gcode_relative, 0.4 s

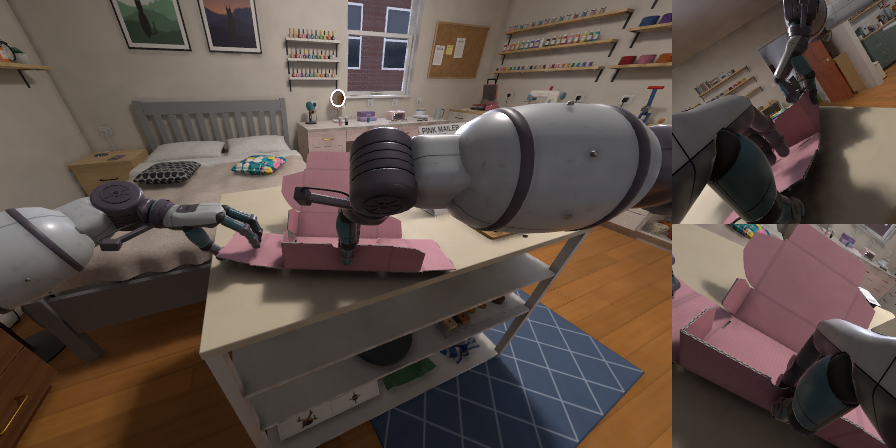R 669 -15 869, 0 7 -100, 100 -1 0, 0, tips 21 46 153, 30 63 155, 6 64 153. L 714 239 844, 9 -54 -83, -13 82 -55, 56, tips 21 -19 153, 30 -96 155, 6 -96 155. Base. Head 1 32. Camera 287 1 1184, 85 2 -53, 2 -100 0

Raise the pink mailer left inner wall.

T1 G91 G1 X-0.4 Y0.4 Z-29.3 A-3.2 B-0.1 C0.0 S0.0
T2 G91 G1 X0.1 Y-26.3 Z34.4 A9.4 B1.5 C0.0 S56.6
T2 M100 (thumb) 0.3 0.3 -1.1
